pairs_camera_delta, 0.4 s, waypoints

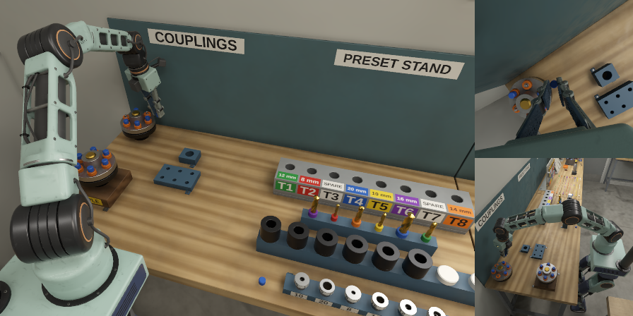R -296 -175 1215, 13 63 77, 82 37 -44, 17. Base. Camera 797, -1 -75 -66

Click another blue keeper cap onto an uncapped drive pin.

position x=-53 y=-30 z=+38 rotation rx=+0.4 ry=-0.1 rz=+0.1 grip=-17 | base forward=+0 left=+0 turn_left=+0.0
